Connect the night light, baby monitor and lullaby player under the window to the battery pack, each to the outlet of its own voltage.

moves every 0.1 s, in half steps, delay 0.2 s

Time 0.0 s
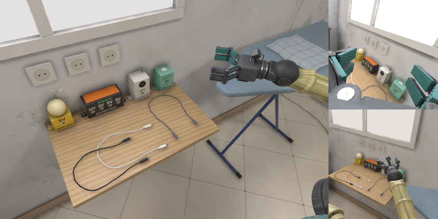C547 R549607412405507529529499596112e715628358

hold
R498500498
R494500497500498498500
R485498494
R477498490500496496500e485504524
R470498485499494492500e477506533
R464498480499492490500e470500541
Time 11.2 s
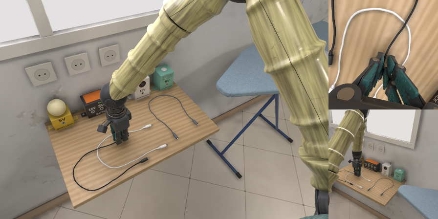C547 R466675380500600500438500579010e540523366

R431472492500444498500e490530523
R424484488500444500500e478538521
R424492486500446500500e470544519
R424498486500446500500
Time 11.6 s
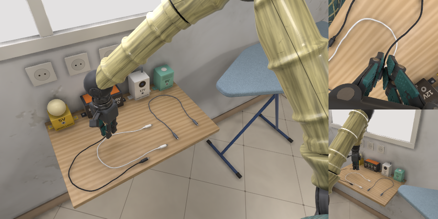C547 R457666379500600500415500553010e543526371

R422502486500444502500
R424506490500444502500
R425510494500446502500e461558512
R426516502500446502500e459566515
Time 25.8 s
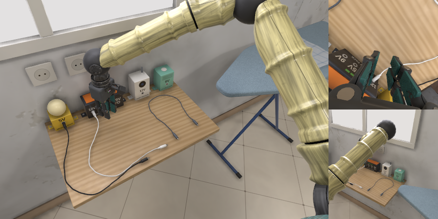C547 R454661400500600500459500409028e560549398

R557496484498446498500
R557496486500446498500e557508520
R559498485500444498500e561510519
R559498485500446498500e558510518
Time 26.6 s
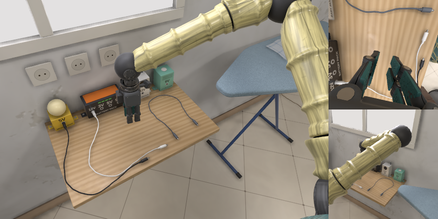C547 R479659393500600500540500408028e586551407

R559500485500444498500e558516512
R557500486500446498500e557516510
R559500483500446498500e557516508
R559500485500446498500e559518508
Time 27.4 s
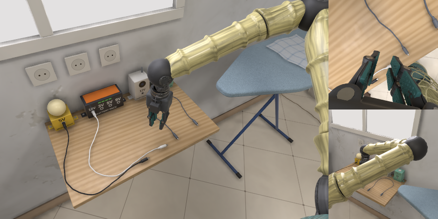C547 R503659387500600500593500463028e613558411

R557500486500446498500
R557500486500448498500
R551500486500452500500
R535500490500466500500
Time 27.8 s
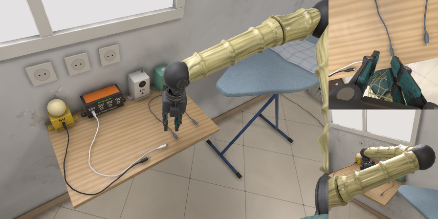C547 R517660384500600500600500509028e626564412

R515500494500484498500
R502500498e500506502
hold
hold
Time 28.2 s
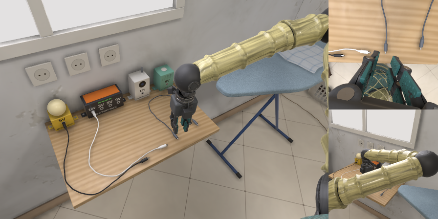C547 R524660382500600500596500529028e635567411

hold
R494520517500490500500
R486542536500478500500
R483560546500472500500
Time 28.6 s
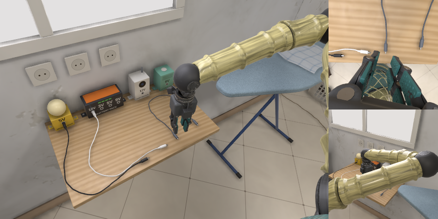C547 R523660383500600500595500530028e635568411

R485568542500468500500
R491566525500476502500e477524511
R497560508502486502500e483524510
R500548500e487518507
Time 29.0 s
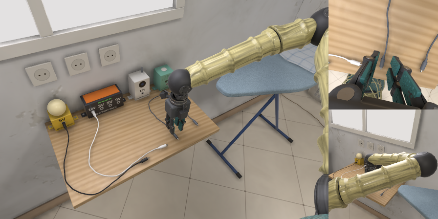C547 R521672391501600499588500547028e630571413

R500532498
R500514498
R500504498500500500500
hold
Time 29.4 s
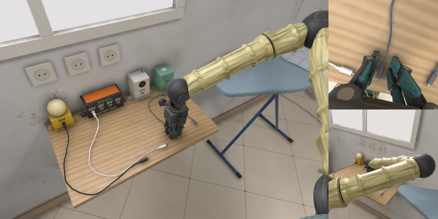C547 R520682392500600500585500553028e627575415

hold
R500504498500500500490
R500504498500500500490
R500504500500500500475
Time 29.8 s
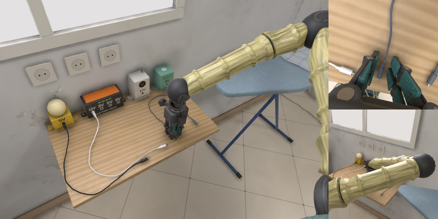C547 R520682392500600500585500553028e627575415

R500504500
hold
hold
R498492500502506500500
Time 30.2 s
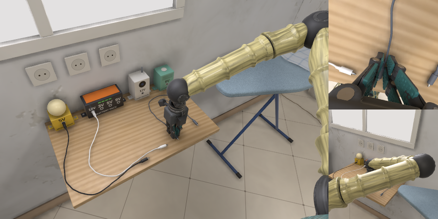C547 R520683392500600500585500553010e627575415

R496470500502514500500
R494454501500528500500
R492454501500544500500e508486495
R486458504500554500500e500486496
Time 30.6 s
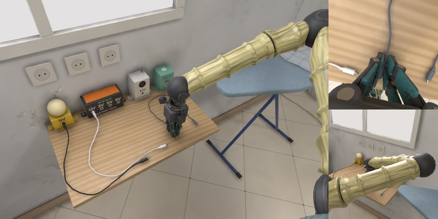C547 R520679393500600500589500546010e627573415

R485464506500556500500e496484496
R479466506500556500500
R473470507500556500500
R467478508500556500500
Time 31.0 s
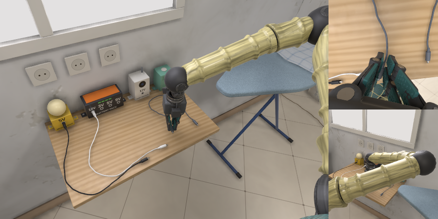C547 R517670394500600500600500508010e628570414

R465484508500556500500e464480498
R463486510500556500500e466484500
R461490508500556502500
R461494508500556502500
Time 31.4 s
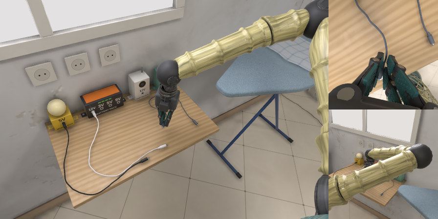C547 R510666396500600500594500466010e621565413

R461496508500556500500
R461496508500556500500e457486497
R461498508500556500500e459488496
R461498508500556502500e459486494
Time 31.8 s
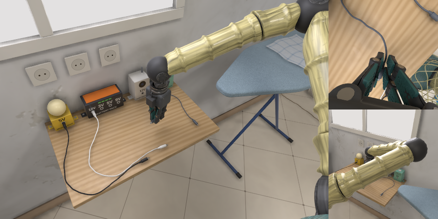C547 R501664398500600500572500431010e612560412

R461498508502556502500e459484494
R461500508502556500500e455488495
R461502508500556500500
R461502510500558502500
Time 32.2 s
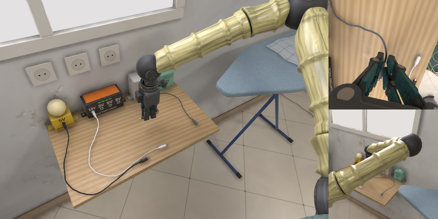C547 R493664400500600500537500407010e603557411

R461502510500556502500
R461502512500556502500e457490491
R463506512500556500500e457494493
R465508514500556500500e457494491
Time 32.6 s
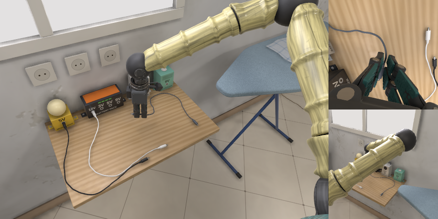C547 R484665402500600500495500400010e593554409

R466510516500556500500e459494490
R466512516500556502500e459498490
R470516517500556502500e461500492
R474520521502556500500e463500492
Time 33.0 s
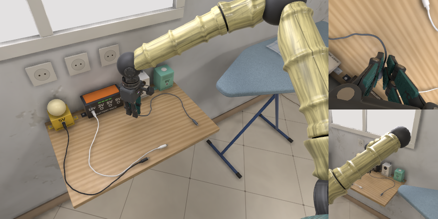C547 R477667406500600499454500411010e584553407

R474522523502556500500
R476524521500548502500
R480524518500532502500
R487518513500516500500
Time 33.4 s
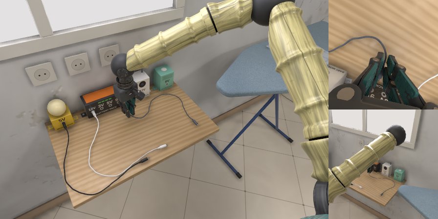C547 R471672410500600500422500438010e575553405

R495508507500506500500
hold
hold
hold
